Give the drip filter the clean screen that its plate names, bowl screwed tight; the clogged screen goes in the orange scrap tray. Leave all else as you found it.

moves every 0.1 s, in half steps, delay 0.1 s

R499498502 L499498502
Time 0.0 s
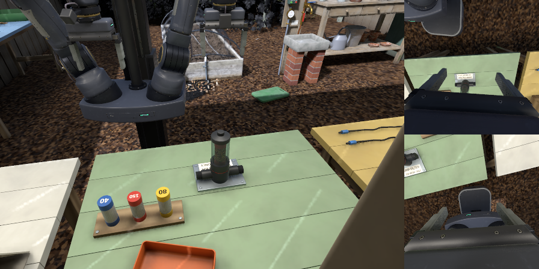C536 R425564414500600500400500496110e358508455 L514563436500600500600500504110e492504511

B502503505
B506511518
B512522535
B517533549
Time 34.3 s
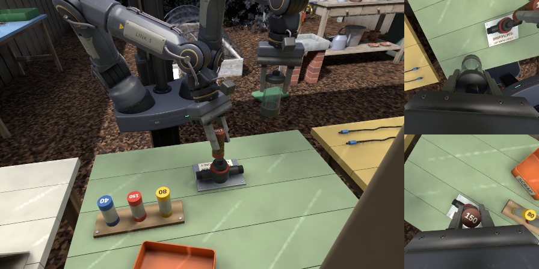C536 R509600364527592473430500429033e424522408 L549579403500600500402500519052e509506469

R459500401499516499500
R460500403499516499500
R460500403500514500500
R459500404499514501500
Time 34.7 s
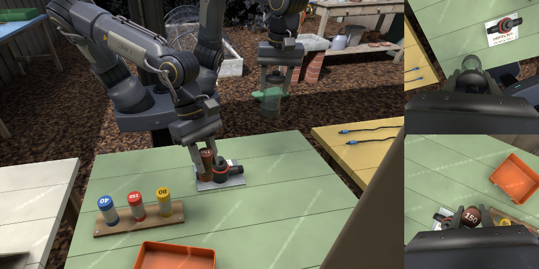C536 R501601345525592470423500436033e423526403 L549579403500600500402500519052e509506469

R459500404497516500500
R459500404499516499500
R462500404500514500500
R462508407499514501500
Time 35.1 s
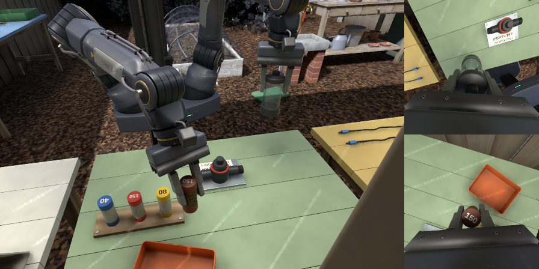C536 R491601320521592468415500447033e425538395 L549579403500600500402500519052e509506469

R464518410497516500500
R470542427499516499500
R477562453500514500500
R487560474499510501500
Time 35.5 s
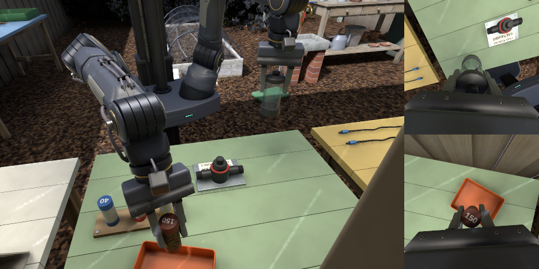C536 R485606304518592466411501455033e430550390 L549579403500600500402500519052e509506469

R496544493
R500522503
hold
hold
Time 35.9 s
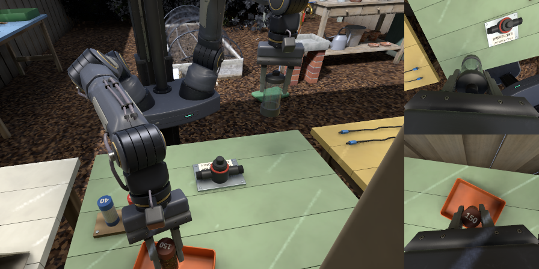C536 R483617301516592465409500459033e432556388 L549579403500600500402500519052e509506469

hold
hold
hold
R497496503
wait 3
R500522503
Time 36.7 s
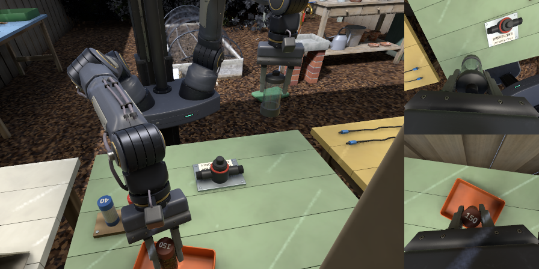C536 R483616301516592465409500459033e431556388 L549579403500600500402500519052e509506469

R500544503e495524491
R500554503 L499498501
R500546503
R498532504
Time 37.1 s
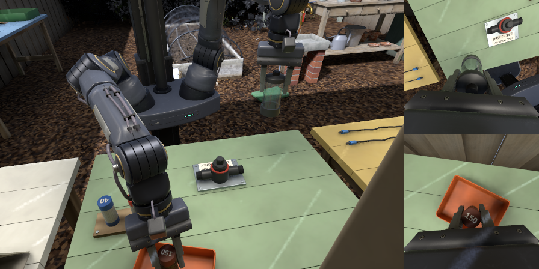C536 R483626301516592465409500459033e431560386 L549579403500600500402500519052e509506469

R497520503
hold
hold
R500500503
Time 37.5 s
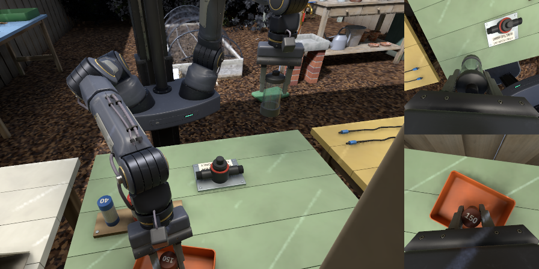C536 R483630301516592465409500459033e430561386 L549579403500600500402500519052e509506469

hold
R500500503500500500523
hold
hold
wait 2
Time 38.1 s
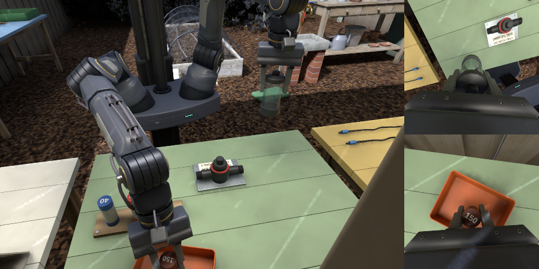C536 R483630301515592464409500459040e430561386 L549579403500600500402500519052e509506469

hold
R499494501
R496474507
R494452514
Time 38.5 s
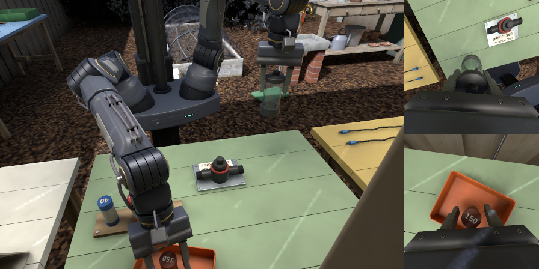C536 R483628301516592465409500459056e430559386 L549579403500600500402500519052e509506469

R491428522
R486414529
R472422549
R457448568500502500500
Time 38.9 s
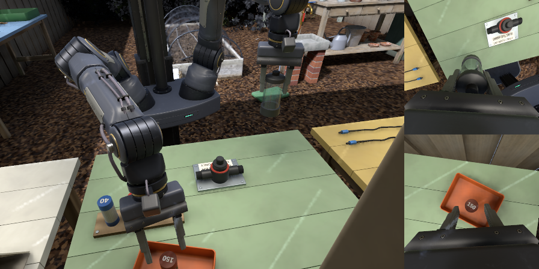C536 R479612308516592464409500459056e423544391 L549579403500600500402500519052e509506469

R445476579500504500500
R441496586501504499500e432432545
R441506586501504499500e438444545
R441508586e446446548
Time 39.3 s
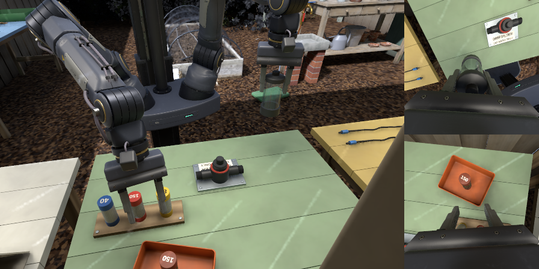C536 R469609323515592464408500462056e412531399 L549579403500600500402500519052e509506469

R442508585501502501500e456450550
R448506579501504501500e463460548
R460504563
R472504540501504501500
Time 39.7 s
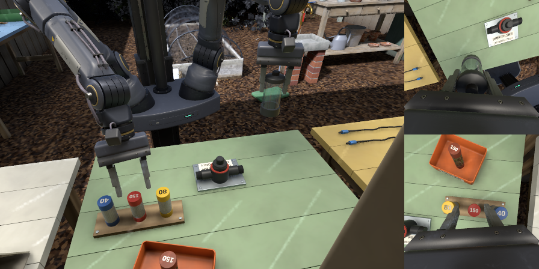C536 R456611342514592463407500464056e400518412 L549579403500600500402500519052e509506469

R487502521
hold
hold
hold
hold
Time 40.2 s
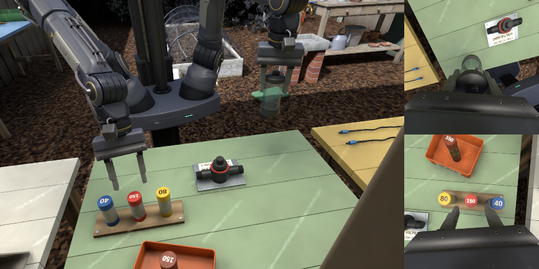C536 R455612344513592463406500465056e399517414 L549579403500600500402500519052e509506469

R502520493500500500492
R506542483
R509556478
R509558478
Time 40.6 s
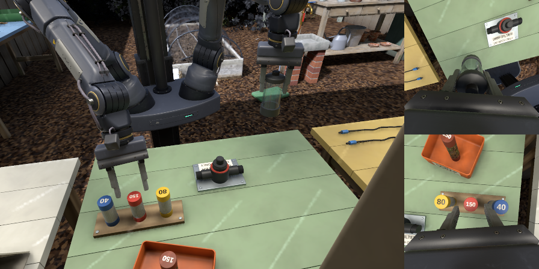C536 R456620341513592464406500465048e402521408 L549579403500600500402500519052e509506469

R508548482
R505532487
R503516494
R501502499499500499500
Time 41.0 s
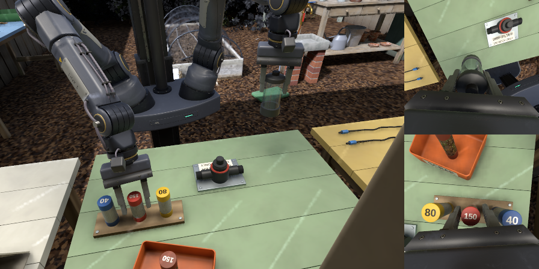C536 R457627338513592464406500465048e405525404 L549579403500600500402500519052e509506469

hold
hold
R500498503500500500481
hold
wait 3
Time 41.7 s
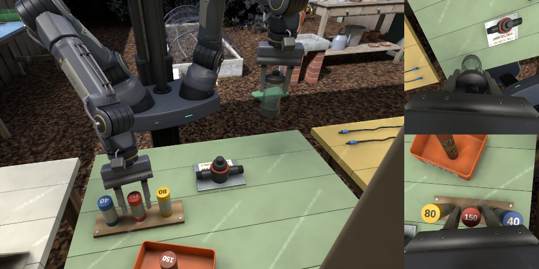C536 R457627338514592463406500465043e405525404 L549579403500600500402500519052e509506469

hold
R499496501
R499482501
R500462503
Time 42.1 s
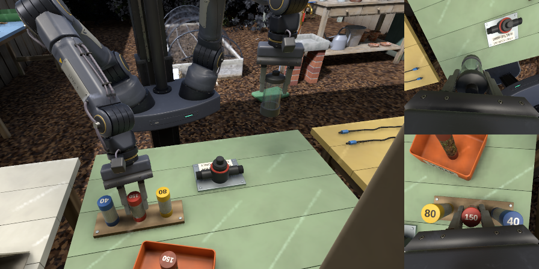C536 R457627338514592464406500465033e405525404 L549579403500600500402500519052e509506469

R500440503
R501422501
R504408504
R515404510500498500500
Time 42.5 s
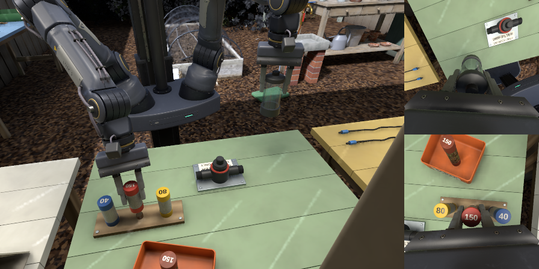C536 R457613338514592463406500465033e401519410 L549579403500600500402500519052e509506469

R542430530500490500500
R569458547500482500500e513492507
R583484556500480500500
R587496558500478500500
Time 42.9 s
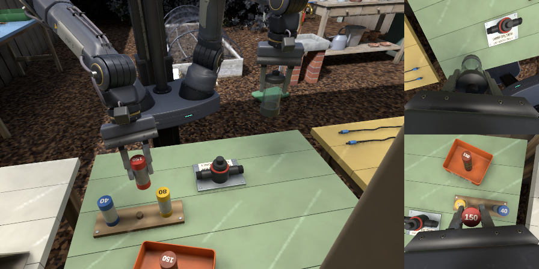C536 R468600345517592465410500457033e404517413 L549579403500600500402500519052e509506469

R587500561500478500500
R590500563500478500500
R587502561500478500500
R587500561500478500500
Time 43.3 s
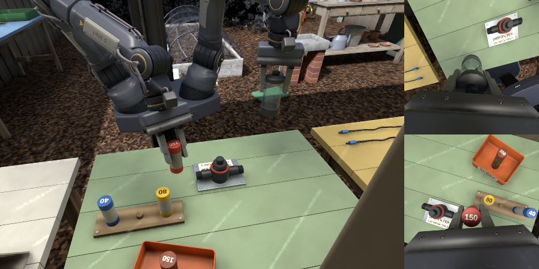C536 R485600356522592468417500444033e410517413 L549579403500600500402500519052e509506469

R586500559500480500500
R586502559500478497500e547514489
R573510552500478497500e539518486
R554520540500480500500
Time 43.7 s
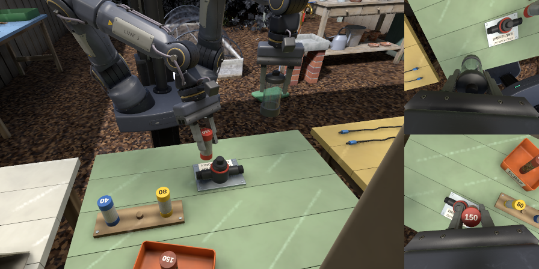C536 R507601370527592472429500430033e422520411 L549579403500600500402500519052e509506469

R529524522500488500500
R510524507
R500516503
hold
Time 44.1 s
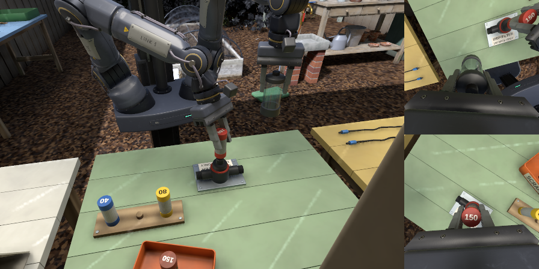C536 R513606374529592475434500425033e426522409 L549579403500600500402500519052e509506469

hold
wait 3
R497498500
hold
hold
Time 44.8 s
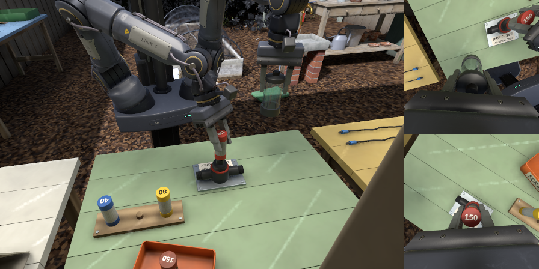C536 R513607374529592474434500425033e426522409 L549579403500600500402500519052e509506469

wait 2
R499502501
R499504501
R499508501
R499508501
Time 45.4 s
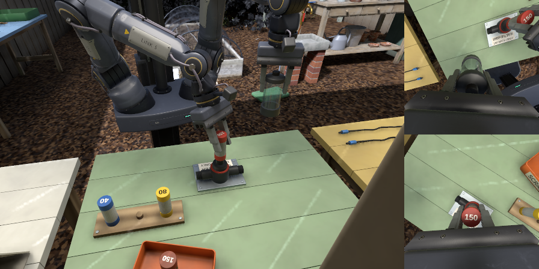C536 R513607374529592474434500425033e426522409 L549579403500600500402500519052e509506469

R499508501
R499510501
R499510501
R499510501
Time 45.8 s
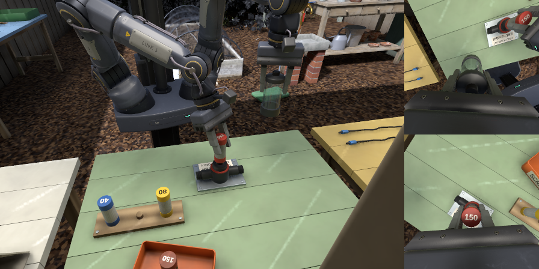C536 R513610374529592475434500425033e427522409 L549579403500600500402500519052e509506469

R499510501
R499510501
R500510503
R500506503
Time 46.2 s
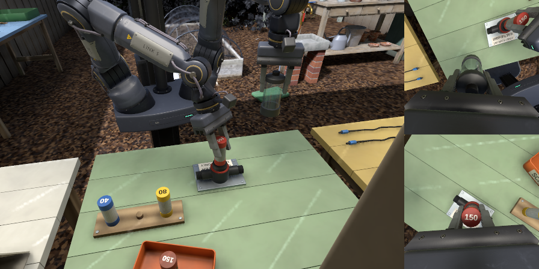C536 R513612374529592474434500425033e428523408 L549579403500600500402500519052e509506469

hold
hold
R499498501500500500500
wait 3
R499498501500500500527
hold
hold
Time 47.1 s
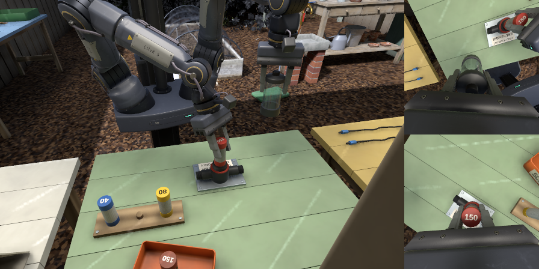C536 R513612374529592474434500425033e428523408 L549579403500600500402500519052e509506469

hold
hold
hold
hold
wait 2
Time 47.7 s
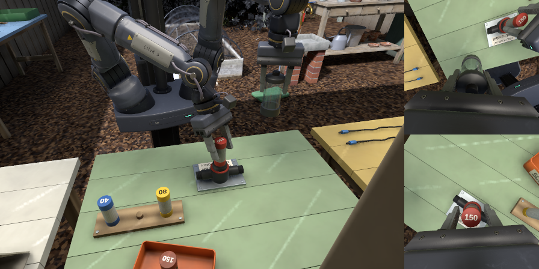C536 R513612374529592474434500425060e428523408 L549579403500600500402500519052e509506469

hold
R496492504
R490474510
R480452516 L493498498
R465432524501500501500 L476498487
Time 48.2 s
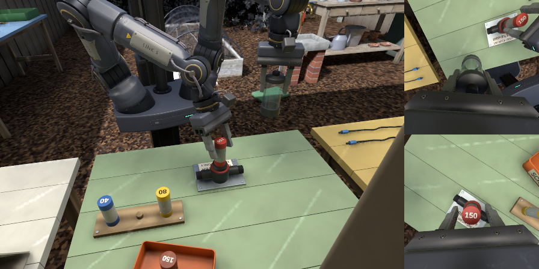C536 R511609375529592474434500425060e425520411 L549579403500600500402500519052e509506469

R445430532503504503500 L458498473
R424444536505508506500 L439498461
R407460538510510507500 L425500453
R403472540511510509500 L421500448
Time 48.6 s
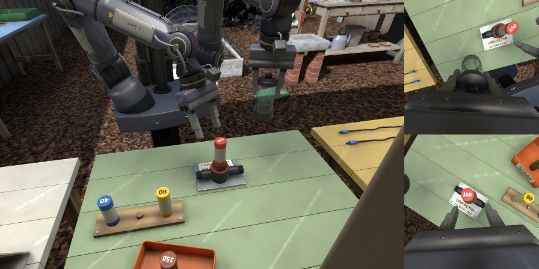C536 R498596382526594476431500427060e411512419 L539579396500600500402500519052e503508465

R398474541510510510500 L419500447
R398474541510510510500 L419500447
R404476541511510509500 L426500451
R405476540510510510500 L436500456
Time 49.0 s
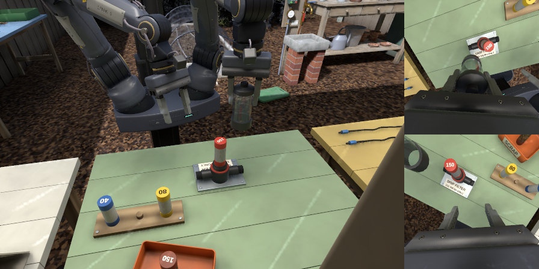C536 R476590391518597481426501433060e396507433 L521579384500600501402500519052e496513457

R417478534510512510500 L449500466
R438484528510512510500 L464500476
R460490519508508509500 L476500487
R481496509505504506500 L490500495
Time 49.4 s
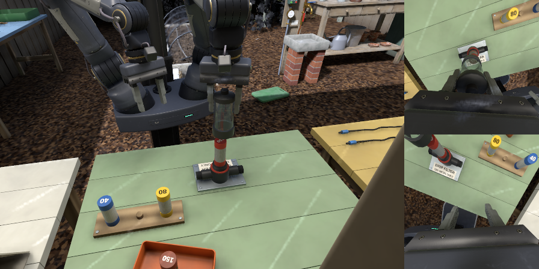C536 R460586397510599487421500439060e389505442 L511580377500600500402500519052e492516453

R496498504501502501500
hold
hold
hold
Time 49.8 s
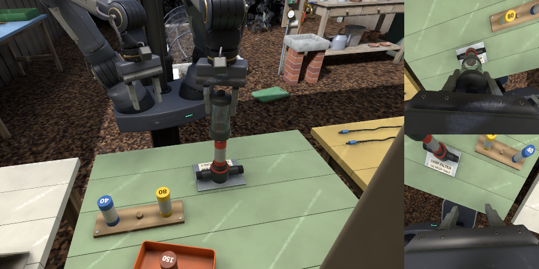C536 R459586398509599488420500440060e389505443 L510580377500600500402500519052e492516453

hold
R503500503 L503498503
hold
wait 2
L500520503
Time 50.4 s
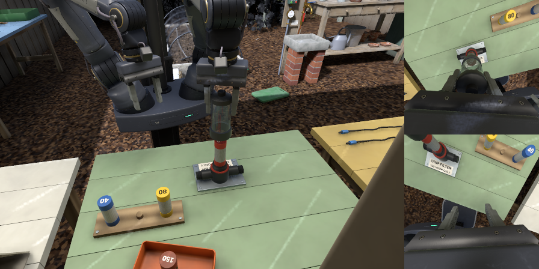C536 R459586398509599488420500440060e389505442 L510580377500600500402500519052e492516453

L500544503
L500562503500490500500
L500570503500478500500
L501572501500474500500
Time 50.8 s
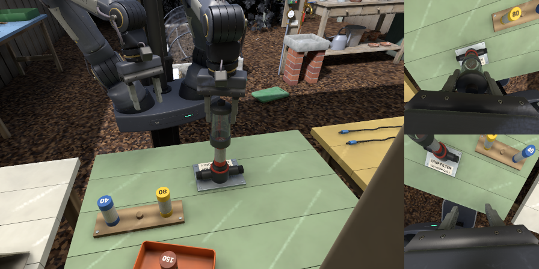C536 R459586398509599488420500440060e389505442 L510589377500600501401500516052e491517452

L501564501499474499500
L500548503497474500500
L500530503499476501500
L500514503500484500500
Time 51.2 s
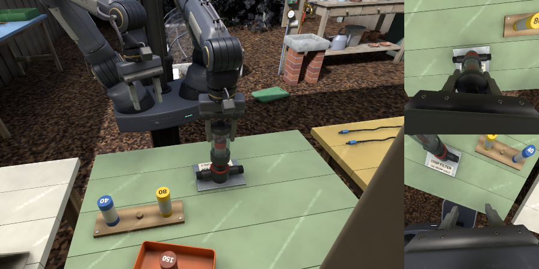C536 R459586398509599488420500440060e389505442 L510604377500600500400500493052e488521448

hold
L500498503
hold
hold
L500500503
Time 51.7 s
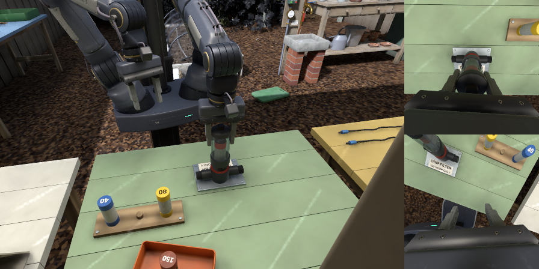C536 R459586398509599488420500440060e389505442 L510605377500600500401500489052e488521448

L500504503
L500506503
L501508501
L501508501
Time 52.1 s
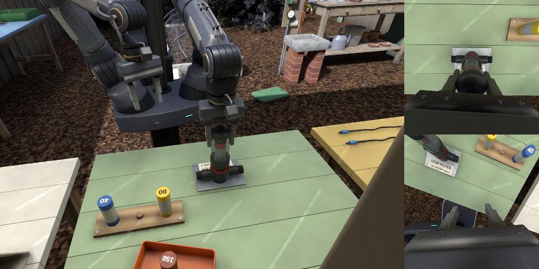C536 R459586398509599488420500440060e389505442 L510606377500600500401500489052e488522447

L500508503
L500508503
L500498503
hold
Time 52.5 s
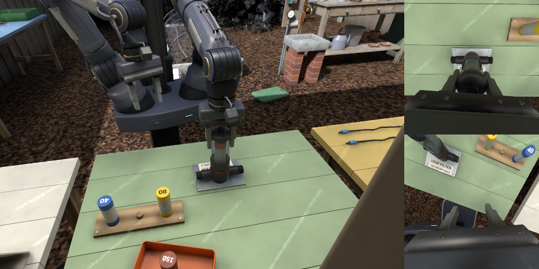C536 R459586398509599488420500440060e389505442 L511608377500600500401500489052e488522447

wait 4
L500500503500546500500
L500502503500592500500
L500502503501608501500
L500502503501606501500
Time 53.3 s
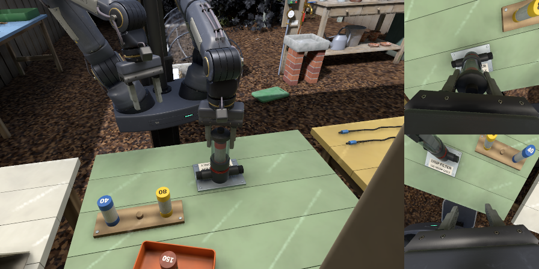C536 R459586398509599488420500440060e389505442 L511608377500600500406500533052e493520448

L500502503501606501500
L500502503501608501500
L498502504501610501500
L498502504501608501500
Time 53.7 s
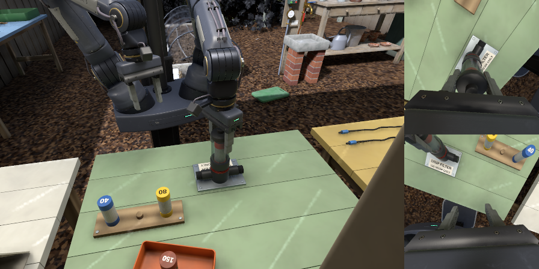C536 R459586398509599488420500440060e389505442 L511608376501600500459500591052e500519449

L498502504501608501500
L498502504501608501500
L497502506501612501500
L497502506503608500500
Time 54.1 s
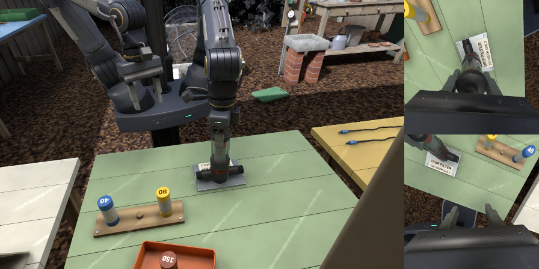C536 R459586398509599488420500440060e389505442 L511608376500600499540501592052e508519449

L497502506501608499500
L498502507501608499500
L498502507501610499500
L498502507501610499500
